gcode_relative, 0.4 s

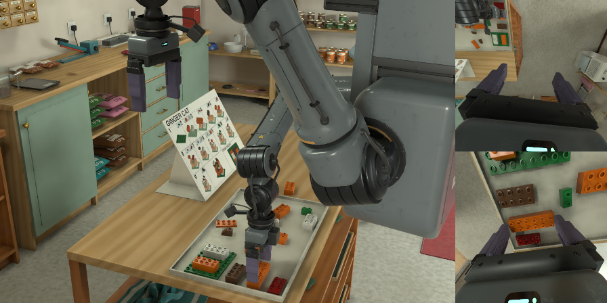R 333 -14 43, 0 1 -100, 18 -98 -1, 94. L 440 230 533, 0 0 -100, 0 100 0, 94. Base. Camera -202 997 831, 49 -78 -38, -85 -53 0

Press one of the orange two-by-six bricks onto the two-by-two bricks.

T1 G91 G1 X0.2 Y0.6 Z-5.4 A-0.2 B-0.1 C0.0 S94.0
